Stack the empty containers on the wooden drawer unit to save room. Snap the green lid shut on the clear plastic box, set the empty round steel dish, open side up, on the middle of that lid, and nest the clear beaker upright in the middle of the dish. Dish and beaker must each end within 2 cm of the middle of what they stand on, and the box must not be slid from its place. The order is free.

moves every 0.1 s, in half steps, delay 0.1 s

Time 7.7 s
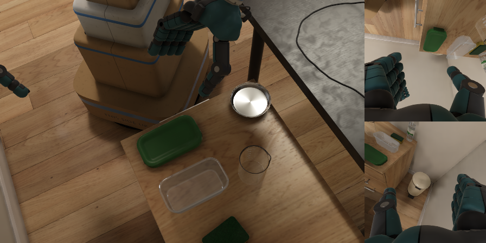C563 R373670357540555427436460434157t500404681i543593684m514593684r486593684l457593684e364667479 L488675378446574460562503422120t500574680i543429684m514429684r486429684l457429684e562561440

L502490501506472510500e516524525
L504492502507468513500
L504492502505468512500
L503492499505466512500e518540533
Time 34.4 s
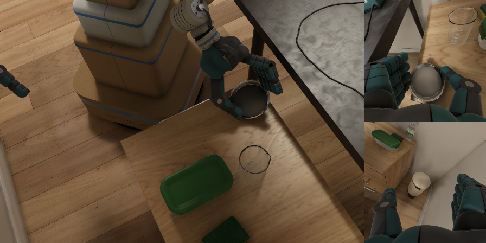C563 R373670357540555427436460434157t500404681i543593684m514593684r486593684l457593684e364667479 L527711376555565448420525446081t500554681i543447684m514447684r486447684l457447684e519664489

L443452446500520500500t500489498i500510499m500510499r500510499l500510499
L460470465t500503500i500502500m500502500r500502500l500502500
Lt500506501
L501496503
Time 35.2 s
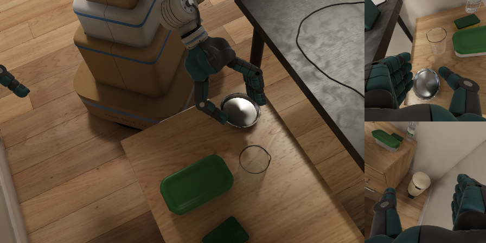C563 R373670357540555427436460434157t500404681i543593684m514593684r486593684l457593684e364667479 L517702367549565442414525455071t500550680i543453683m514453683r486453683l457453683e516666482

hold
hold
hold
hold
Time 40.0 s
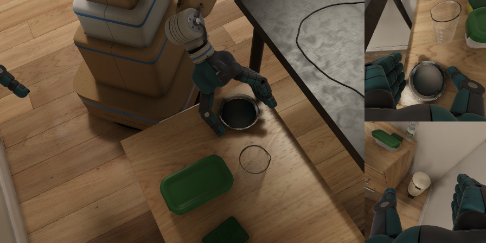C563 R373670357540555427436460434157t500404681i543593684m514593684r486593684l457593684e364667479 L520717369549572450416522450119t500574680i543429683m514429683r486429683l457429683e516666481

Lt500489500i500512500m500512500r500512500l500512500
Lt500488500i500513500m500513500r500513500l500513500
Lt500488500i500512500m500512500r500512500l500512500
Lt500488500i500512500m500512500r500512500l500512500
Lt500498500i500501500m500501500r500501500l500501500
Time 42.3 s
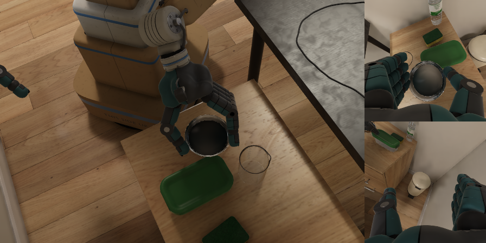C563 R373670357540555427436460434157t500404681i543593684m514593684r486593684l457593684e364667479 L496693339529572437404523482094t500563680i543443683m514443683r486443683l457443683e513666454

L473504417499524502500
L483514427499524502500
L491518450499520502500
L497516473497514501500
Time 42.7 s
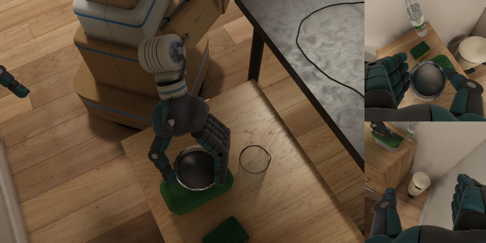C563 R373670357540555427436460434157t500404681i543593684m514593684r486593684l457593684e364667479 L490696319516572433403523501094t500563680i543443683m514443683r486443683l457443683e513661439

L499508490497508501500
L499502502
hold
L500496504500500500500
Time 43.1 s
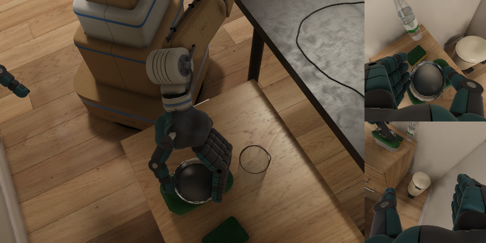C563 R373670357540555427436460434157t500404681i543593684m514593684r486593684l457593684e364667479 L489698316512572431403522506094t500563680i543443683m514443683r486443683l457443683e513661439

L499494502
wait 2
L498496504
L497500505
L497504505
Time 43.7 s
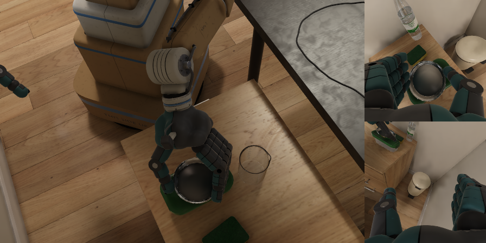C563 R373670357540555427436460434157t500404681i543593684m514593684r486593684l457593684e364667479 L489698316512572431403522506094t500563680i543443683m514443683r486443683l457443683e513661439

L497504505
L498504504
L499504502
L499504502
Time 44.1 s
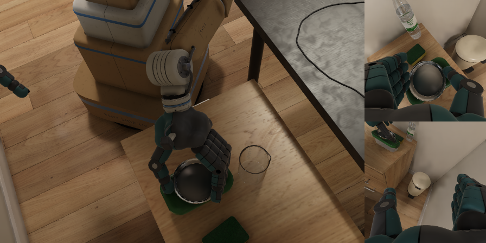C563 R373670357540555427436460434157t500404681i543593684m514593684r486593684l457593684e364667479 L489701317512572431403522506094t500563680i543443683m514443683r486443683l457443683e512662440

L498504504
L499494502
hold
hold
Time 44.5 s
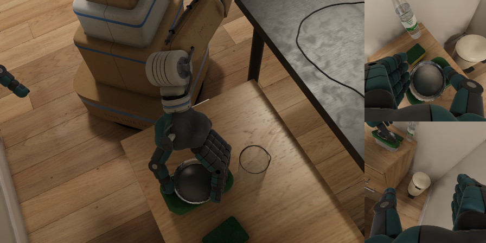C563 R373670357540555427436460434157t500404681i543593684m514593684r486593684l457593684e364667479 L489701317512572432403523506094t500563680i543443683m514443683r486443683l457443683e512662439

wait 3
Lt500491500i500504500m500504500r500504500l500504500
Lt500499500i500501500m500501500r500501500l500501500
L500490504t500501500i500499500m500499500r500499500l500499500
L498488504t500501500i500498500m500498500r500498500l500498500
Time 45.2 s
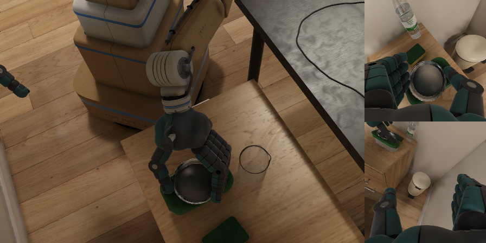C563 R373670357540555427436460434157t500404681i543593684m514593684r486593684l457593684e364667479 L489700317512572431403522506096t500564680i543443683m514443683r486443683l457443683e512662439

L499488502t500501500i500497500m500497500r500497500l500497500
L501486503t500502500i500497500m500497500r500497500l500497500
L504482502t500508500i500491500m500491500r500491500l500490500
L508478502500502500500
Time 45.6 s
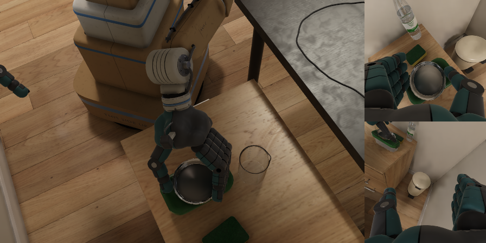C563 R373670357540555427436460434157t500404681i543593684m514593684r486593684l457593684e364667479 L489698317512572431403522506100t500566680i543440683m514440683r486440683l457440683e513662439

L522466501501506503500t500504500l500493500
L544456503502512505500l500497500
L564454503502516508500l500499500
L579458507501520510500
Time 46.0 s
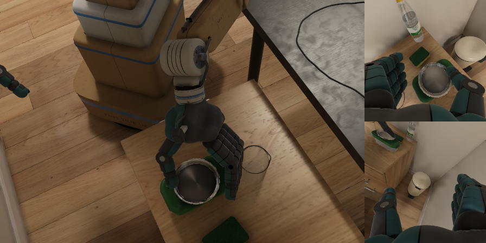C563 R373670357540555427436460434157t500404681i543593684m514593684r486593684l457593684e364667479 L496691317506572431403519512113t500571680i543433684m514433684r486433684l457433684e523657438

L584466517501522510500
L584478530501522510500
L582492542501520510500
L578502549501520510500
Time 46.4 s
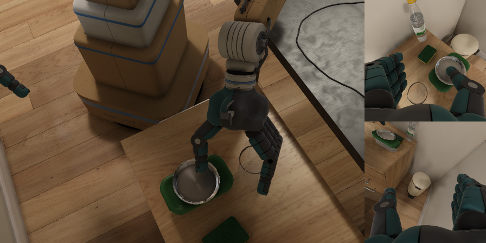C563 R373670357540555427436460434157t500404681i543593684m514593684r486593684l457593684e364667479 L513686321490573433405512528113t500571680i543433684m514433684r486433684l457433684e548637442

L570510559501522510500
L560516565501522510500
L545524568501518510500
L531526565501516510500
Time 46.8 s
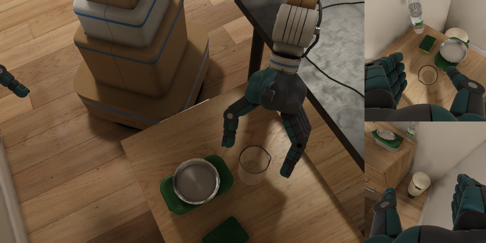C563 R373670357540555427436460434157t500404681i543593684m514593684r486593684l457593684e364667479 L528690334474573436410505543113t500571680i543433684m514433684r486433684l457433684e563618452

L518522551502514508500
L510514531503510504500
L503504515
hold
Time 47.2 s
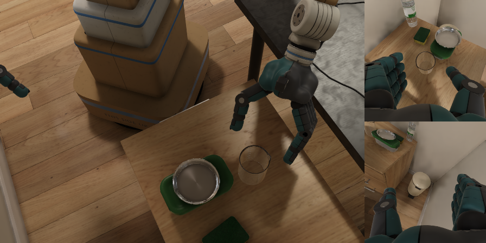C563 R373670357540555427436460434157t500404681i543593684m514593684r486593684l457593684e364667479 L531695342465572440414500550113t500571680i543433684m514433684r486433684l457433684e566614458

L498494504500500500500
hold
hold
L496502498t500497500i500503500m500503500r500503500l500503500
L495510493t500495500i500505500m500505500r500505500l500505500
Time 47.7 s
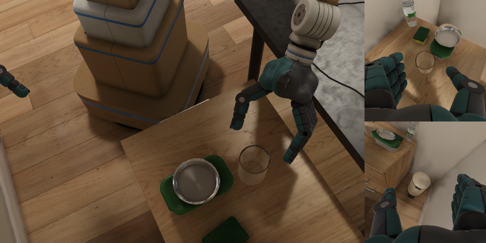C563 R373670357540555427436460434157t500404681i543593684m514593684r486593684l457593684e364667479 L531695343465572440414500551113t500571680i543433684m514433684r486433684l457433684e566614459

L492518486t500494500i500505500m500505500r500505500l500505500
L488526480t500494500i500505500m500505500r500505500l500505500
L485528478t500494500i500505500m500505500r500505500l500505500
L485528478i500502500m500502500r500502500l500502500
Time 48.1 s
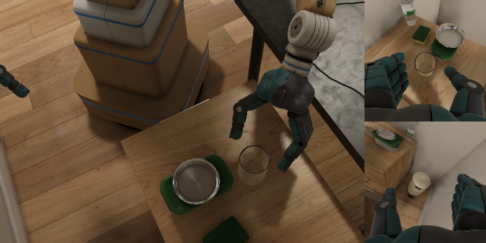C563 R373670357540555427436460434157t500404681i543593684m514593684r486593684l457593684e364667479 L529700338464572440414500551102t500566680i543438683m514438683r486438683l457438683e562622457

L485526478i500502500m500502500r500502500l500502500
L486524481t500495500i500502500m500502500r500502500l500502500
L489516487t500499500i500501500m500501500r500501500l500501500
L493508492i500501500m500501500r500501500l500501500
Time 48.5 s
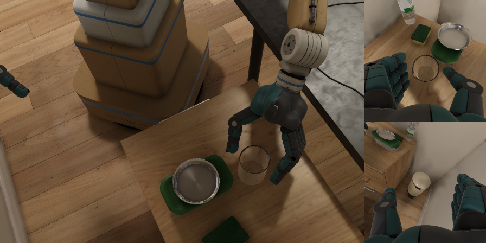C563 R373670357540555427436460434157t500404681i543593684m514593684r486593684l457593684e364667479 L526707333464572440414500551095t500561680i543441683m514441683r486441683l457441683e555633452

hold
hold
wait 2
L499496502t500497500i500503500m500503500r500503500l500503500
Lt500491500i500509500m500509500r500509500l500509500
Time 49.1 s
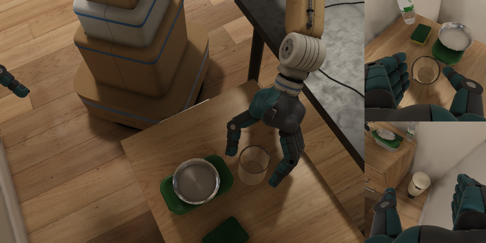C563 R373670357540555427436460434157t500404681i543593684m514593684r486593684l457593684e364667479 L526708333465572440414500551094t500561680i543441683m514441683r486441683l457441683e554634452

Lt500487500i500512500m500512500r500512500l500512500
Lt500488500i500512500m500512500r500512500l500512500
Lt500488500i500512500m500512500r500512500l500512500
Lt500488500i500512500m500512500r500512500l500512500
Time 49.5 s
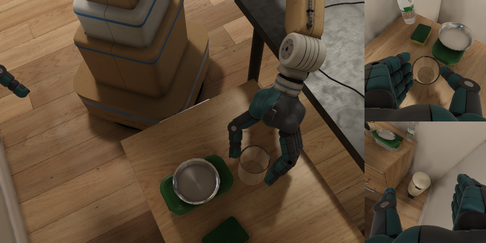C563 R373670357540555427436460434157t500404681i543593684m514593684r486593684l457593684e364667479 L526708332465572440414500551072t500551680i543453684m514453684r486453684l457453684e554634452

Lt500499500i500501500m500501500r500501500l500501500
Lt500498500
Lt500493499i500500499m500499500r500499500l500500499
Lt500489498i500503499m500503499r500503499l500503499
L499494502
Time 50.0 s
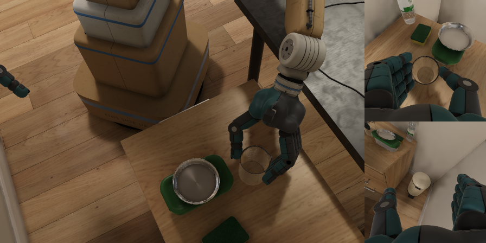C563 R373670357540555427436460434157t500404681i543593684m514593684r486593684l457593684e364667479 L526708332465572440414500551065t500547680i543457684m514457684r486457684l457457684e554634452

L499486502t500489498i500506499m500506499r500506499l500506499
L499474502t500490499
L499456502
L501442503
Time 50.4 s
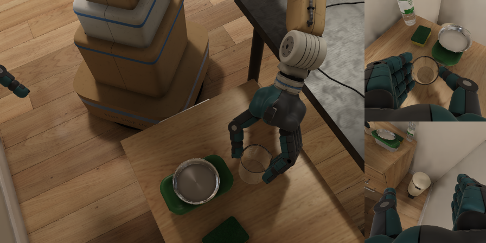C563 R373670357540555427436460434157t500404681i543593684m514593684r486593684l457593684e364667479 L526705332465572440414500550063t500546680i543457683m514457683r486457683l457457683e555632452

L498434504
L495432502
L488434498500498500500
L476436494500496500500
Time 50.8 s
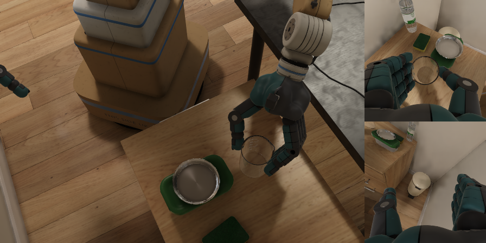C563 R373670357540555427436460434157t500404681i543593684m514593684r486593684l457593684e364667479 L525692332465572440413500550063t500546680i543457683m514457683r486457683l457458683e561622452

L456442489500494500500
L435450485500490500500
L420460479497488501500
L413470475497488501500
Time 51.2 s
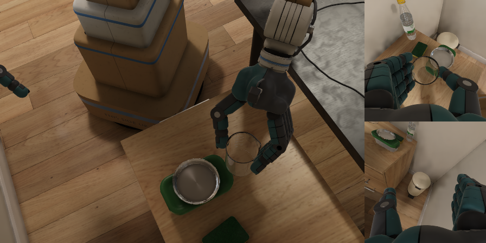C563 R373670357540555427436460434157t500404681i543593684m514593684r486593684l457593684e364667479 L515681329469572438411500545063t500546680i543457683m514457683r486457683l457458683e563616449

L411484474499486502500
L414496474500486500500
L429510479500488500500
L449518486499490502500
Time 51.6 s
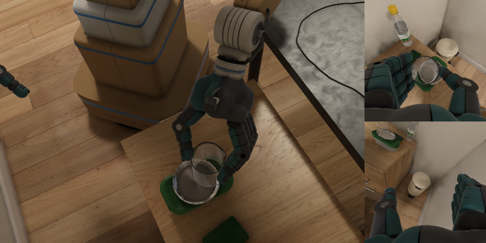C563 R373670357540555427436460434157t500404681i543593684m514593684r486593684l457593684e364667479 L496679323475572435406500535063t500546680i543458683m514458683r486457683l457458683e551633442

L472520494499492502500
L488516500498494499500
hold
L500500504500500500500
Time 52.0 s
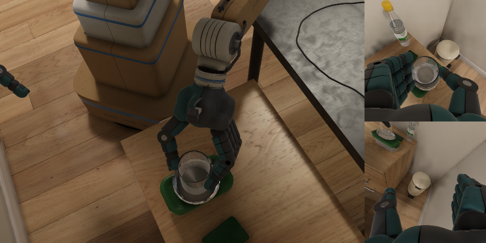C563 R373670357540555427436460434157t500404681i543593684m514593684r486593684l457593684e364667479 L491684321479572434405500530063t500546680i543458683m514458683r486457683l457458683e541644441

hold
hold
hold
L496498503
L496502503
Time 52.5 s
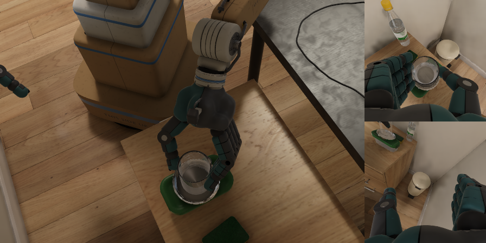C563 R373670357540555427436460434157t500404681i543593684m514593684r486593684l457593684e364667479 L491684322479572434405500530063t500546680i543458683m514458683r486457683l457458683e541644441

L496506503
L498506504
L498506504
L499506502
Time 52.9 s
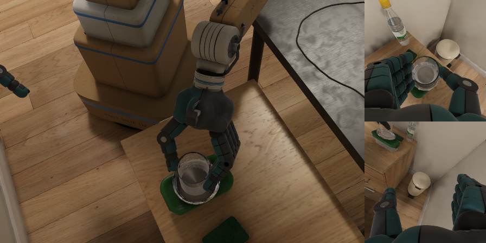C563 R373670357540555427436460434157t500404681i543593684m514593684r486593684l457593684e364667479 L490687322479572434405500530063t500546680i543458683m514458683r486457683l457458683e539646441

L499508502
L498506504
L500506504
L499496502
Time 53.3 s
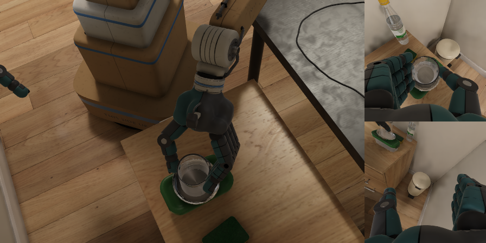C563 R373670357540555427436460434157t500404681i543593684m514593684r486593684l457593684e364667479 L490689322479572434405500530063t500546680i543458683m514458683r486458683l457458683e538647442

L501494503
hold
hold
hold
hold
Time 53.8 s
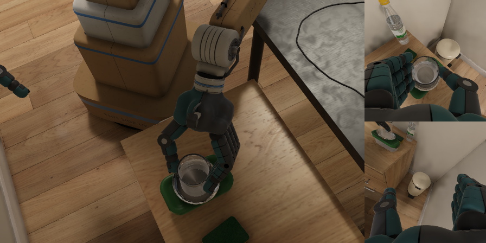C563 R373670357540555427436460434157t500404681i543593684m514593684r486593684l457593684e364667479 L490688322479572434405500530063t500546680i543457683m514457683r486457683l457457683e538647442

Lt500491499i500504500m500504500r500504500l500504500
Lt500496500i500502500m500502500r500502500l500502500
Lt500501500i500499500m500499500r500499500l500499500
Lt500501500i500499500m500499500r500499500l500499500
Lt500502500i500498500m500498500r500498500l500498500
Lt500502500i500497500m500497500r500497500l500498500
Lt500505500i500495500m500495500r500495500l500495500
Lt500511500i500490500m500490500r500489500l500490500
Lt500513500i500487500m500487500r500487500l500487500
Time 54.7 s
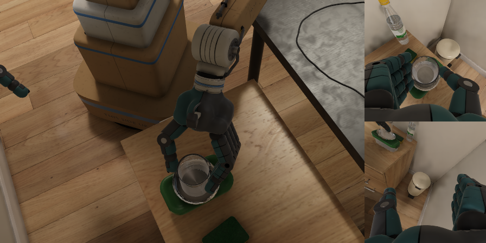C563 R373670357540555427436460434157t500404681i543593684m514593684r486593684l457593684e364667479 L490688322479572434405500530071t500550680i543453683m514453683r486453683l457453683e538647442

hold
hold
hold
hold
hold
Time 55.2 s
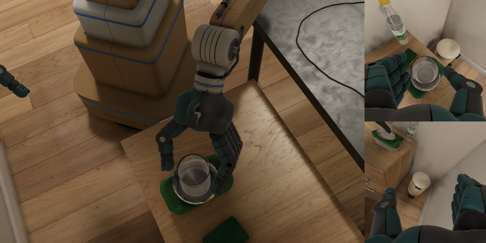C563 R373670357540555427436460434157t500404681i543593684m514593684r486593684l457593684e364667479 L490688322479572434405500530094t500562680i543442683m514442683r486442683l457442683e538647442

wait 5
L502490505
L501480510
L503466515
L505454521
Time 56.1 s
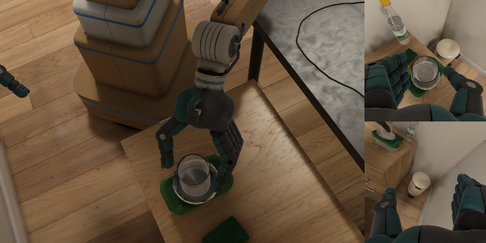C563 R373670357540555427436460434157t500404681i543593684m514593684r486593684l457593684e364667479 L491686323479572434405500530094t500562680i543442683m514442683r486442683l457442683e540646442

L504444525500496500500
L503436524500492500500
L499426522500490500500
L499420522501486498500
